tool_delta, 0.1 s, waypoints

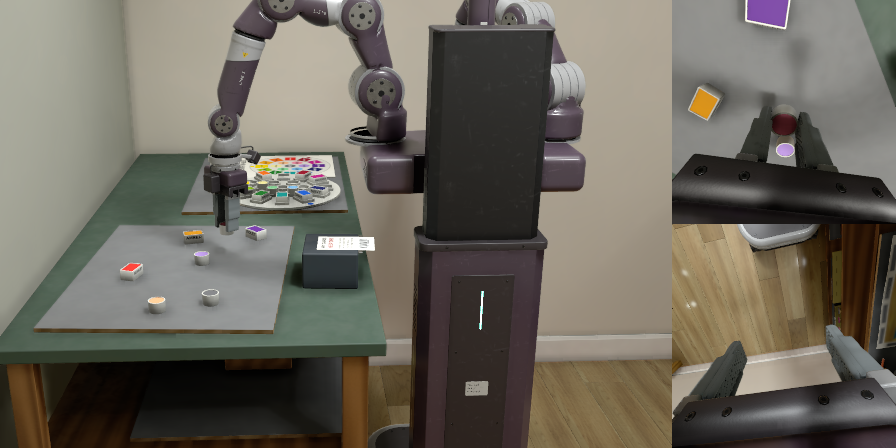R 295 560 2068, 0 100 0, -100 0 -4, 94. L -236 561 1658, -2 100 -1, 67 0 -74, 30. Base. Camera 637, 0 32 95, 100 0 0

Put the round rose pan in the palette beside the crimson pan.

R499500500500500500500 L563455498500502500495 B500500500
